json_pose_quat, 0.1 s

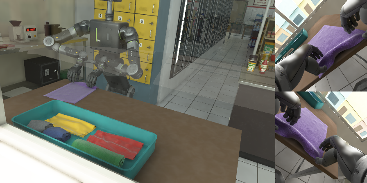R 283 -116 821, 20 0 -98, 97 11 20, 35, tips 15 22 124, 21 72 125, 4 72 126, -13 72 122, -27 74 109. L 281 48 822, 20 -1 -98, -97 13 -20, 36, tips 15 -22 124, 21 -72 125, 4 -72 125, -12 -72 121, -28 -75 109. Base. Camera 1576 1057 1463, -84 -39 -38, -46 89 9
{"right": {"position": [0.283, -0.116, 0.821], "rotation": [0.074, 0.662, 0.743, 0.067], "gripper": 0.035, "thumb": [0.015, 0.022, 0.124], "index": [0.021, 0.072, 0.125], "middle": [0.004, 0.072, 0.126], "ring": [-0.013, 0.072, 0.122], "little": [-0.027, 0.074, 0.109]}, "left": {"position": [0.281, 0.048, 0.822], "rotation": [0.074, -0.656, 0.748, -0.069], "gripper": 0.036, "thumb": [0.015, -0.022, 0.124], "index": [0.021, -0.072, 0.125], "middle": [0.004, -0.072, 0.125], "ring": [-0.012, -0.072, 0.121], "little": [-0.028, -0.075, 0.109]}, "base": [0.000, 0.000, 0.000]}

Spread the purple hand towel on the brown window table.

{"right": {"position": [0.282, -0.117, 0.818], "rotation": [0.074, 0.662, 0.743, 0.066], "gripper": 0.044, "thumb": [0.016, 0.014, 0.125], "index": [0.021, 0.073, 0.125], "ring": [-0.012, 0.072, 0.122], "little": [-0.028, 0.074, 0.109]}, "left": {"position": [0.280, 0.054, 0.820], "gripper": 0.041, "thumb": [0.016, -0.017, 0.125], "middle": [0.004, -0.073, 0.125], "little": [-0.028, -0.075, 0.110]}}
